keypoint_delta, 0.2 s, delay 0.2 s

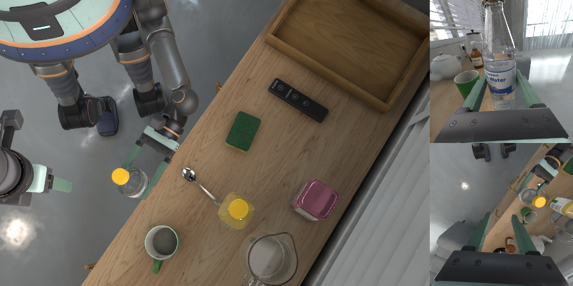R -293 709 79, -1 100 1, 100 1 -7, 47. L -188 906 100, -51 11 -85, -86 0 52, 57. Camera 1039, 0 98 22, 100 0 0

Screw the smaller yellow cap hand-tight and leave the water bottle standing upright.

R500500500499501490499501510 L468500496511498491504497501
